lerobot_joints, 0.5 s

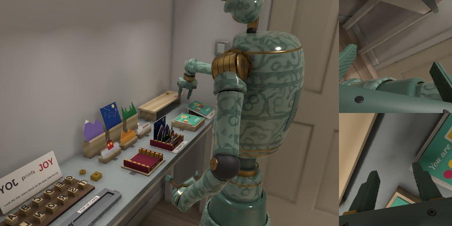R joints 32 49 -28 94 80 -105 -78, 492 -397 909, 22 -6 -97, -73 -67 -12, 49. L joints -14 33 -32 73 -56 59 -117, 212 145 720, 33 -91 -25, -65 -41 64, 110. Torso joints 391. Base. Camera -226 1226 1508, 42 -83 -37, -89 -46 4
{"right_j1.pos": 31.8, "right_j2.pos": 48.9, "right_j3.pos": -27.8, "right_j4.pos": 94.2, "right_j5.pos": 80.2, "right_j6.pos": -105.4, "right_j7.pos": -77.7, "right_grip.pos": 45, "left_j1.pos": -14.2, "left_j2.pos": 32.6, "left_j3.pos": -32.4, "left_j4.pos": 73.4, "left_j5.pos": -55.8, "left_j6.pos": 58.7, "left_j7.pos": -116.7, "left_grip.pos": 100, "t1.pos": 390.6, "forward.pos": 0.0, "left.pos": 0.0, "turn_left.pos": 0.0}

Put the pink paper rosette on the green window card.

{"right_j1.pos": 42.0, "right_j2.pos": 45.3, "right_j3.pos": -28.5, "right_j4.pos": 71.1, "right_j5.pos": 70.8, "right_j6.pos": -89.4, "right_j7.pos": -125.8, "right_grip.pos": 45, "left_j1.pos": -14.2, "left_j2.pos": 32.6, "left_j3.pos": -32.4, "left_j4.pos": 73.4, "left_j5.pos": -55.8, "left_j6.pos": 58.8, "left_j7.pos": -116.7, "left_grip.pos": 100, "t1.pos": 390.6, "forward.pos": 0.0, "left.pos": -0.2, "turn_left.pos": 0.0}
